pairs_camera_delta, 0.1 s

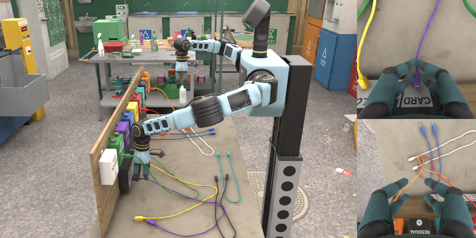R 17 -192 1779, 0 92 40, -4 40 -91, 31, tips 19 -24 131, 19 23 131, -19 23 131, -19 -24 131. L -151 239 1323, -5 92 39, -6 39 -92, 0, tips 18 3 130, 19 -6 132, -19 -12 130, -19 14 131. Base. Camera 1657, -1 -92 -40

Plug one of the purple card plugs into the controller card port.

R: position x=+0 y=+0 z=+0 rotation rx=+0.0 ry=+0.0 rz=-0.1 grip=+1 thumb thumb_x=+0 thumb_y=-1 thumb_z=+0 index index_x=+0 index_y=+0 index_z=+0 middle middle_x=+0 middle_y=+0 middle_z=+0 ring ring_x=+0 ring_y=+0 ring_z=+0 | L: position x=-6 y=+0 z=+0 rotation rx=+0.0 ry=-0.1 rz=+0.2 thumb thumb_x=+1 thumb_y=-36 thumb_z=-31 index index_x=+0 index_y=+49 index_z=-55 middle middle_x=+0 middle_y=+48 middle_z=-48 ring ring_x=+0 ring_y=-49 ring_z=-48 | base forward=+0 left=+0 turn_left=+0.0
